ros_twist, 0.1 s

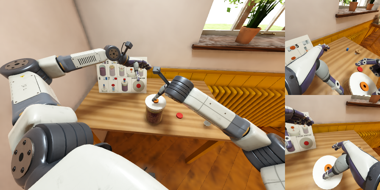R 489 197 212, 2 51 -86, 100 -4 0, 96, tips 15 -11 124, 24 104 125, 6 103 125, -10 40 66, -22 39 59. L 543 331 260, 8 -63 -77, -99 -13 0, 96, tips 15 31 112, 21 -125 112, 4 -125 113, -12 -126 110, -29 -121 89. Base. Head 36 44. Camera 117 48 578, 58 42 -70, 58 -81 0

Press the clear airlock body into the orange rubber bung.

right_twist: {linear: {x: 0.021, y: -0.060, z: 0.075}, angular: {x: 0.12, y: -0.02, z: -0.14}}
right_gripper: {position: 0.072}
right_thumb: {thumb_x: 0.000, thumb_y: 0.000, thumb_z: 0.000}
right_index: {index_x: 0.002, index_y: -0.010, index_z: 0.005}
right_middle: {middle_x: 0.000, middle_y: -0.017, middle_z: 0.001}
right_ring: {ring_x: 0.000, ring_y: 0.000, ring_z: 0.000}
right_little: {little_x: 0.000, little_y: 0.000, little_z: 0.000}
left_twist: {linear: {x: 0.000, y: 0.000, z: 0.000}, angular: {x: 0.00, y: 0.00, z: 0.00}}
left_gripper: {position: 0.096}
left_thumb: {thumb_x: 0.000, thumb_y: 0.000, thumb_z: 0.000}
left_index: {index_x: 0.000, index_y: 0.000, index_z: 0.000}
left_middle: {middle_x: 0.000, middle_y: 0.000, middle_z: 0.000}
left_ring: {ring_x: 0.000, ring_y: 0.000, ring_z: 0.000}
left_little: {little_x: 0.000, little_y: 0.000, little_z: 0.000}
cmd_vel: {linear: {x: 0.000, y: 0.000}, angular: {z: 0.00}}
head: {pan: 0.00, tilt: 0.00}
